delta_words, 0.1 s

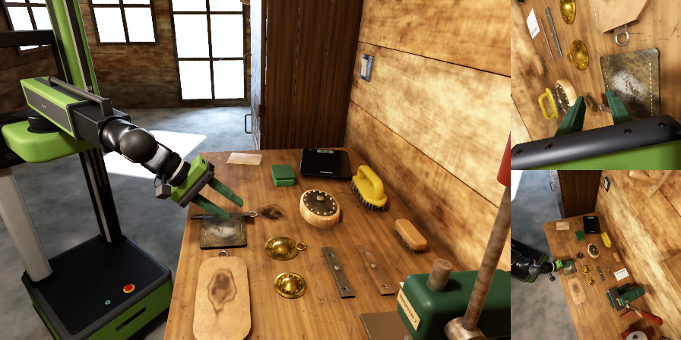R -58 428 631, 73 68 9, -67 74 -9, 40. Camera 495, 0 46 89, 100 0 0

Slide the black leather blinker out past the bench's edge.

R down 14 away 2 tipnear 1 tipleft 4
